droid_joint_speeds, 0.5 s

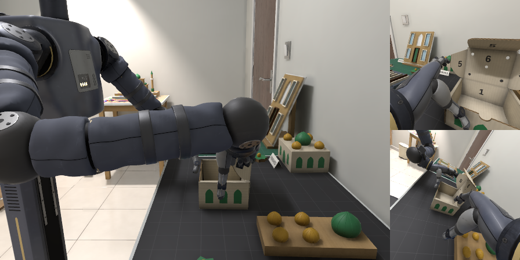R joints 52 50 -48 78 118 -80 -65, 527 -230 137, -14 31 -94, 14 95 29, 93, tips 15 -7 124, 24 101 126, 6 101 125, -10 40 66, -21 39 59. L joints 35 24 -85 114 136 94 -49, 500 29 91, 76 -31 -57, -61 -64 -48, 96, tips 15 37 106, 21 -130 107, 4 -130 108, -12 -131 104, -31 -125 83. Torso joints 678. Base. Camera 532 -797 378, -12 96 -24, 99 11 -2

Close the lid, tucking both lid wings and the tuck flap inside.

[0.57, -0.64, -0.14, -1.26, -0.19, -0.47, -0.03, 0.03, 0.000, 0.000, 0.000, 0.000, 0.000, 0.000, 0.000, 0.000, 0.000, 0.000, 0.000, 0.000, 0.000, 0.000, 0.000, 0.00, 0.00, 0.00, 0.00, 0.00, 0.00, 0.00, 0.00, 0.000, 0.000, 0.000, 0.000, 0.000, 0.000, 0.000, 0.000, 0.000, 0.000, 0.000, 0.000, 0.000, 0.000, 0.000, 0.000, 0.000, 0.000, 0.000]
